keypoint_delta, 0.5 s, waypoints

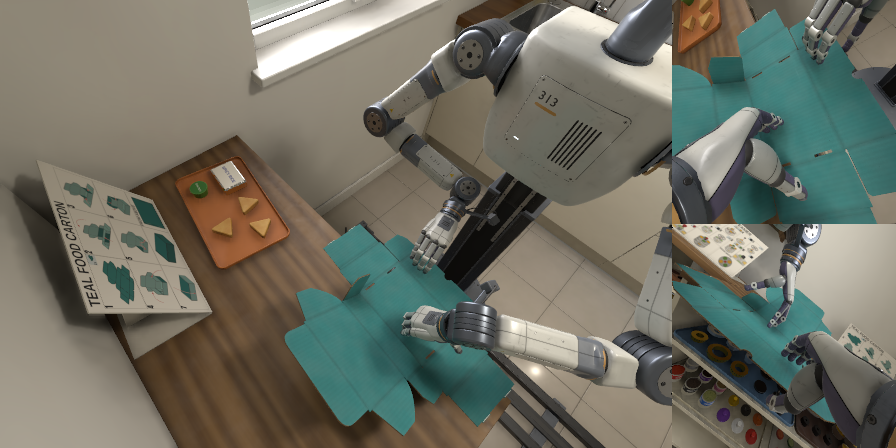R 294 837 420, -30 85 -43, -49 -53 -69, 66, tips 15 7 124, 21 88 125, 4 88 125, -13 88 121, -28 90 109. L 270 805 213, 32 93 -18, 70 -36 -62, 96, tips 15 13 123, 21 -106 124, 4 -106 125, -12 -107 122, -28 -104 102. Base. Camera 1724, 4 84 54, 100 -4 0

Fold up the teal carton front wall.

R496500498498497497502503503t500500501i500500500m500500500l500500500 L498506499505496500507501499t500499500m498491499r500500500 B500500500
